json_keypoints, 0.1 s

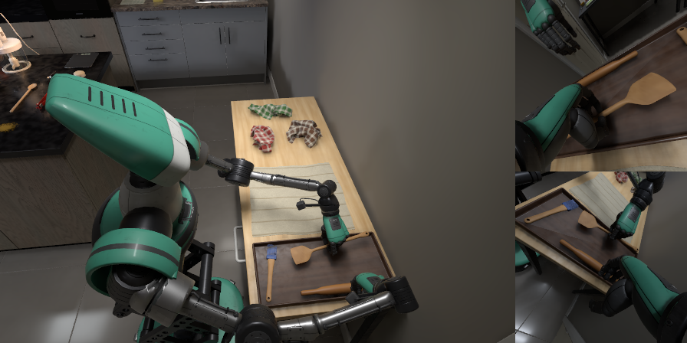R 585 -191 980, 1 -17 -99, -8 98 -17, 52, tips 15 14 124, 21 81 126, 4 80 125, -12 81 122, -28 83 109. L 547 37 902, -1 0 -100, -29 96 0, 1, tips 17 -34 106, 19 -56 108, 7 -45 63, -10 -43 56, -22 -42 51. Base. Camera 280 -543 1863, 2 71 -70, 100 -3 0
{"right": {"points": [584.4, -170.0, 1098.6, 588.3, -225.9, 986.5, 582.4, -155.4, 974.2], "thumb": [15.0, 13.8, 124.3], "index": [21.0, 80.7, 125.6], "middle": [4.1, 80.4, 125.4], "ring": [-12.4, 81.1, 121.7], "little": [-27.6, 82.7, 109.4]}, "left": {"points": [549.1, 37.6, 1021.7, 544.3, 47.2, 901.7, 550.3, 27.5, 901.7], "thumb": [17.4, -34.4, 106.1], "index": [18.7, -55.6, 107.9], "middle": [6.6, -44.5, 63.1], "ring": [-10.0, -42.9, 55.6], "little": [-21.9, -41.8, 50.8]}, "base": [0.0, 0.0, 0.000]}

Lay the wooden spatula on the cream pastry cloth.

{"right": {"points": [584.3, -170.0, 1098.6, 588.2, -225.9, 986.6, 582.3, -155.5, 974.2], "thumb": [15.1, 13.7, 124.4], "middle": [4.1, 80.3, 125.4], "ring": [-12.5, 81.7, 121.7]}, "left": {"points": [546.3, 40.6, 1026.3, 542.7, 49.3, 906.2, 548.8, 30.2, 906.3], "thumb": [18.4, -39.3, 104.2], "index": [19.6, -50.1, 105.6], "middle": [6.6, -44.5, 63.0], "ring": [-10.1, -43.2, 55.5], "little": [-21.5, -41.8, 50.7]}, "base": [0.1, 0.0, 0.000]}
